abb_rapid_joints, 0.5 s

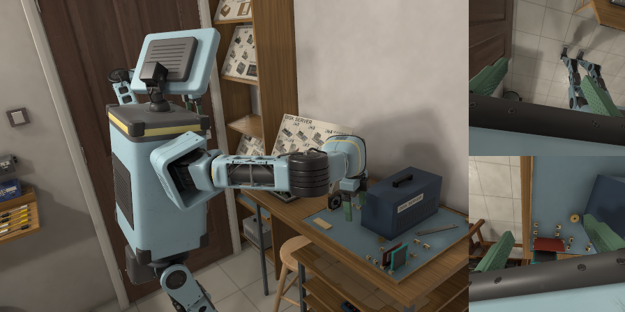R joints 112 64 -112 94 -90 80 100, 466 -436 154, 2 -8 -100, 94 34 -1, 104. L joints 13 118 11 119 121 -88 31, 312 410 348, 0 0 -100, 0 -100 0, 110. Torso joints 509. Base. Camera -308 -1102 791, 43 81 -39, 85 -51 -12
T_ROB_R: MoveAbsJ [112.3,63.9,-111.9,94.0,-89.7,80.2,99.5], vmax, fine, tool0;
T_ROB_R: g_MoveTo 104.4;
T_ROB_L: MoveAbsJ [12.6,117.6,11.0,119.1,120.7,-88.0,30.6], vmax, fine, tool0;
T_ROB_L: g_MoveTo 110.0;
Set_torso [508.7];
Set_base [0.0,0.0,0.0];

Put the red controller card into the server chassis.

T_ROB_R: MoveAbsJ [109.5,64.1,-112.2,71.6,-82.3,78.8,93.9], vmax, fine, tool0;
T_ROB_L: MoveAbsJ [12.4,117.7,11.0,119.0,120.7,-87.9,30.5], vmax, fine, tool0;
Set_base [0.1,0.0,0.0];
